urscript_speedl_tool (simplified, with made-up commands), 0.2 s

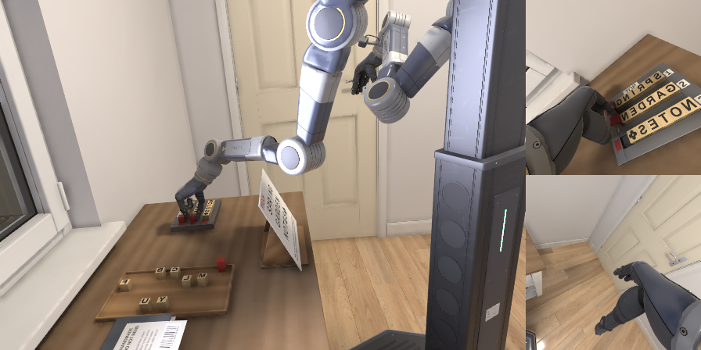R 330 216 1304, 0 100 0, -46 0 89, 96, tips 15 -12 123, 21 106 124, 4 106 125, -13 107 122, -28 104 102. L -277 511 1087, -2 100 0, 100 2 -3, 6, tips 14 -31 124, 16 -60 125, 7 -45 63, -10 -43 56, -22 -41 51. Base. Camera 550, -4 34 94, 99 10 0

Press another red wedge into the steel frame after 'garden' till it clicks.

right: speedl(in_tool([0.002, 0.002, 0.000, 0.00, 0.00, 0.00]), a=5)
right: rq_move(0)
right: set_thumb([0.000, 0.000, 0.000])
right: set_index([0.000, 0.000, 0.000])
right: set_middle([0.000, 0.000, 0.000])
right: set_ring([0.000, 0.000, 0.000])
right: set_little([0.000, 0.000, 0.000])
left: speedl(in_tool([-0.001, -0.001, -0.015, 0.00, 0.00, 0.00]), a=5)
left: rq_move(255)
left: set_thumb([0.000, 0.000, 0.000])
left: set_index([0.000, 0.000, 0.000])
left: set_middle([0.000, 0.000, 0.000])
left: set_ring([0.000, 0.000, 0.000])
left: set_little([0.000, 0.000, 0.000])
set_base([0.000, 0.000, 0.00])
